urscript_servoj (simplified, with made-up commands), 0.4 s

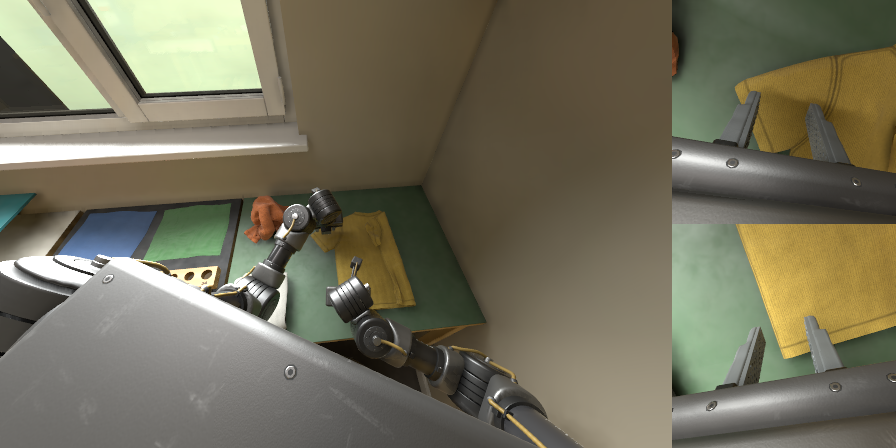R joints 25 0 -84 106 33 -101 33, 346 86 56, 34 13 -93, 36 -93 0, 42. L joints 17 4 -6 98 -34 -100 67, 548 243 57, 30 16 -94, 48 -88 0, 48. Torso joints 829. Base. Head 22 53. Camera 119 28 716, 56 23 -80, 38 -93 0
right: servoj([0.4389, 0.0026, -1.4723, 1.8553, 0.5682, -1.7587, 0.5844])
right: rq_move(158)
left: servoj([0.2927, 0.0688, -0.0988, 1.7180, -0.5984, -1.7405, 1.1659])
left: rq_move(144)
set_torso([0.829])
set_base([0.000, 0.000, 0.0000])
set_head([0.3844, 0.9254])

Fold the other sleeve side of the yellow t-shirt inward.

right: servoj([0.4419, 0.0123, -1.5161, 1.8396, 0.5890, -1.7656, 0.6747])
left: servoj([0.2516, 0.0966, -0.0694, 1.7263, -0.6012, -1.6972, 1.1459])
set_base([0.000, 0.000, 0.0003])
set_head([0.3820, 0.9254])
